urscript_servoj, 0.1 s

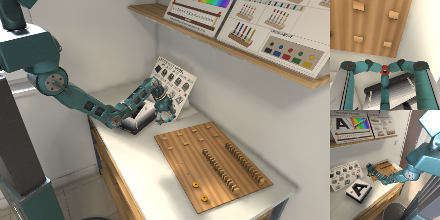R joints 9 33 82 -25 -87 -144, 569 -122 933, -8 2 -100, -64 77 6, 17, tips 0 -17 135, 14 8 135, -14 8 135. Torso joints 724. Base. Camera -273 -758 1713, 67 49 -55, 60 -80 1
servoj([0.1532, 0.5728, 1.4271, -0.4372, -1.5238, -2.5194])
rq_move(226)
set_thumb([0.000, -0.017, 0.135])
set_index([0.014, 0.008, 0.135])
set_middle([-0.014, 0.008, 0.135])
set_torso([0.724])
set_base([0.000, 0.000, 0.0000])

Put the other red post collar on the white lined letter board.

servoj([0.0364, 0.6171, 1.4147, -0.4346, -1.5430, -2.5120])
rq_move(252)
set_thumb([0.000, -0.012, 0.132])
set_index([0.007, 0.004, 0.131])
set_middle([-0.007, 0.004, 0.130])
set_base([0.000, 0.000, 0.0001])
